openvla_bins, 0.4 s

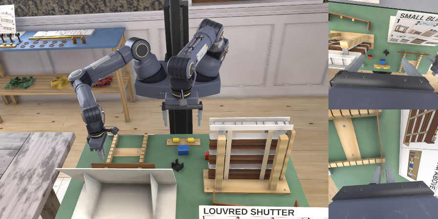R -280 207 1307, 7 83 55, -7 55 -83, 14. L 67 46 1051, 7 80 59, -100 2 10, 110. Base. Camera 1019, -7 -80 -59

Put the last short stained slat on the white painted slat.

109 137 138 135 127 128 32 128 128 128 128 128 128 255 128 128 128
